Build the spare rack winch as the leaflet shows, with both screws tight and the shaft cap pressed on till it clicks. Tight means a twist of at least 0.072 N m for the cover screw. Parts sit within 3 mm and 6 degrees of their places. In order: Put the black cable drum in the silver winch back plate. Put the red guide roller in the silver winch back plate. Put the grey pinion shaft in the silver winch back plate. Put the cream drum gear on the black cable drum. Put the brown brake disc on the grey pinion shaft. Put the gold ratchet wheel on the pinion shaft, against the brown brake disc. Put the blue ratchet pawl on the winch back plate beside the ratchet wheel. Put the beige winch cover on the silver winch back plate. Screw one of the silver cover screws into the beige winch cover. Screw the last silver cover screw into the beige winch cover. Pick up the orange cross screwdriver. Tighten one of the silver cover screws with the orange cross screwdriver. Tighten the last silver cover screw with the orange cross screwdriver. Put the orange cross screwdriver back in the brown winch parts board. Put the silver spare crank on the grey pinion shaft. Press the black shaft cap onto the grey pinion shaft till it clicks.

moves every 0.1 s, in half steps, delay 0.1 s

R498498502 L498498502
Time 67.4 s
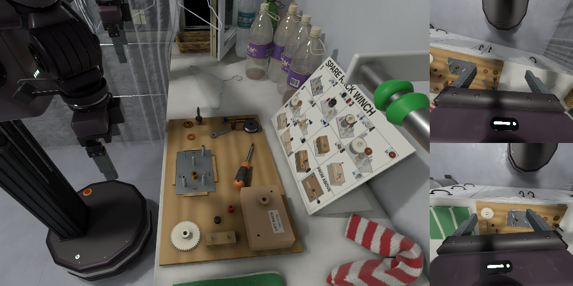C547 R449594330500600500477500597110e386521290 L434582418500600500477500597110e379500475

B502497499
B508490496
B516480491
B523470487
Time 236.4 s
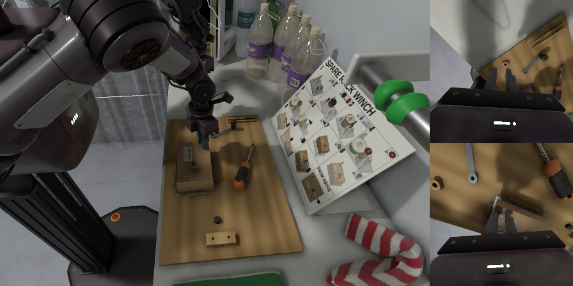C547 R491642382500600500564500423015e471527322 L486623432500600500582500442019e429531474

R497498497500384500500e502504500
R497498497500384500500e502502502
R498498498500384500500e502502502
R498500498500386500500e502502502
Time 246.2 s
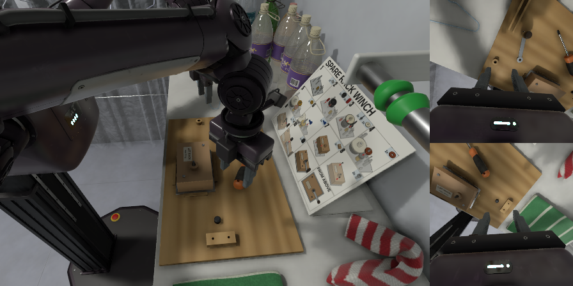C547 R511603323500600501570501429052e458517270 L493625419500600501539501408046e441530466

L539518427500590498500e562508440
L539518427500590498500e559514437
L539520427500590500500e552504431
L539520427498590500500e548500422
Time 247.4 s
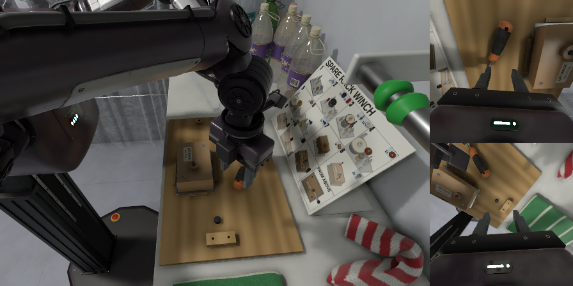C547 R511604323500600501570501429052e458517270 L520639371500600501400500509046e470536418

L510504482498528498500e507518477
L502502492500512498500e504514491
hold
hold
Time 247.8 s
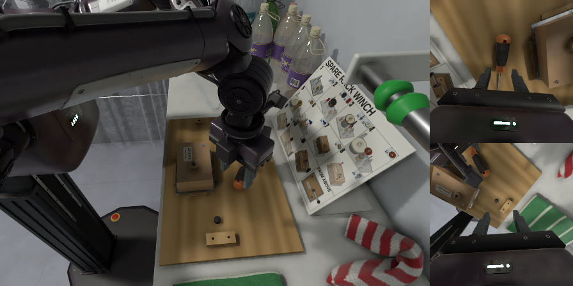C547 R511603323500600501570501429052e458517270 L524641365500600500406500533046e471539412

hold
hold
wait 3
R497498503
R497498505 L497498505
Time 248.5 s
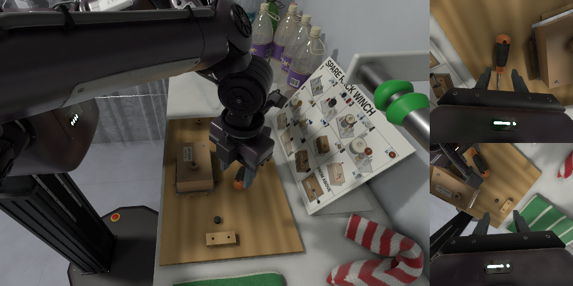C547 R511603323500600501570501429052e458517270 L524641365500600500406500533046e471539412

R496498507
L497498505
hold
hold
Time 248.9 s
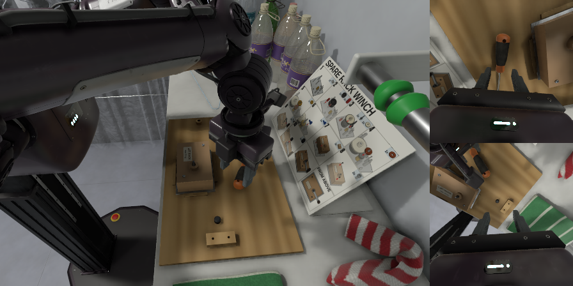C547 R511603324500600501570501429052e458517271 L524641366500600501406500533046e471539412

L500508502
R498500500498500500500 L501518504498502500500
L501536506
R497498503 L501552506e513542495
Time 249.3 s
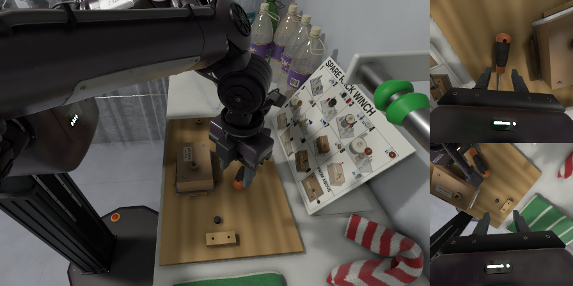C547 R511604323500600500570500429052e458516271 L524643366500600500406500534046e472540412

L499552504e515552497
L498542502
L497526503
L496510501500500500460
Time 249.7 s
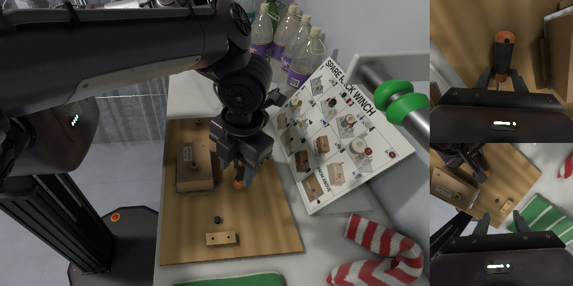C547 R511603324500600500570500429052e458517271 L524654366500600500406500534046e474549413

L496502501500500500460
L498500502500500500460
hold
hold
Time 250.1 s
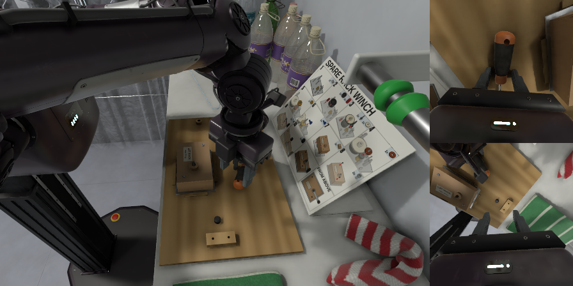C547 R511603324500600500570500429052e458516271 L524655366500600500406500534043e474550412

L498498502500500500464
hold
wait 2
L495492503
L495480503
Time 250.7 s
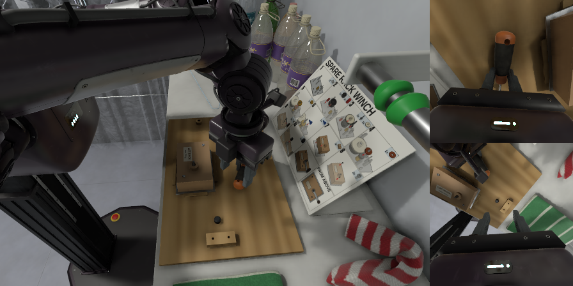C547 R511603324500600500570500429052e458517271 L525655366500600500406500534027e474550412

L498458502
L498436502
L498422502498500500500
L496416501496498501500
